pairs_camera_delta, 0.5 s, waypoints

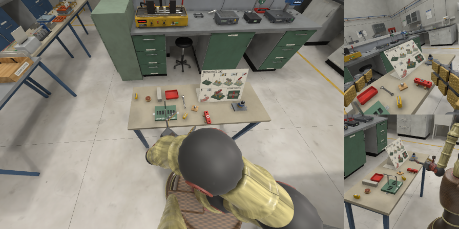R 79 31 701, 61 -64 47, 76 64 -13, 132. Base. Camera 1679, 0 -52 -86

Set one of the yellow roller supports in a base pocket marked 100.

position x=+0 y=+62 z=+100 rotation rx=+0.1 ry=-0.1 rz=+0.0
